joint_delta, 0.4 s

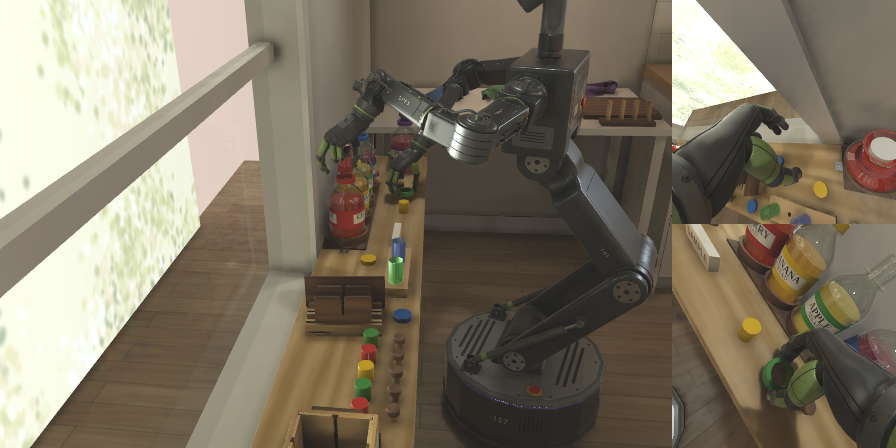R joints 79 22 -110 105 -138 44 -123, 418 48 37, -1 1 -100, 65 76 0, 48, tips 15 11 124, 24 73 125, 6 74 125, -10 40 65, -21 39 59. L joints 103 89 -90 117 62 -89 76, 416 479 272, 6 -6 -100, -64 -76 1, 62, tips 15 -8 124, 24 -85 126, 7 -85 125, -10 -40 66, -22 -39 58. Torso joints 385. Base. Camera -291 1777 825, 44 -79 -44, -88 -47 -4

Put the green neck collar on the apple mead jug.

R610492556530642573497484t501523496i499489498m500487497r500500495l501501496 L442602430463456680403499t500501501i500500500m500500500r500500500l501500501 T497 B500500500
